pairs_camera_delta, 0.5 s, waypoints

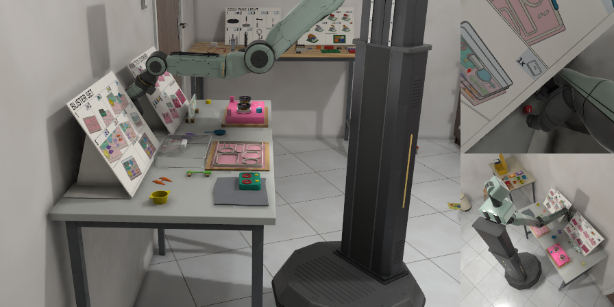R -365 -94 1850, 1 86 50, -100 0 2, 27, tips 19 24 149, 20 88 150, 8 52 89, -13 48 79. Base. Camera 601, -1 -94 -35

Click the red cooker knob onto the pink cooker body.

position x=-1 y=+25 z=+11 grip=-12 thumb thumb_x=+0 thumb_y=+9 thumb_z=+0 index index_x=+1 index_y=-11 index_z=+0 middle middle_x=+0 middle_y=+0 middle_z=+0 ring ring_x=+0 ring_y=+0 ring_z=+0 | base forward=+0 left=+0 turn_left=+0.0
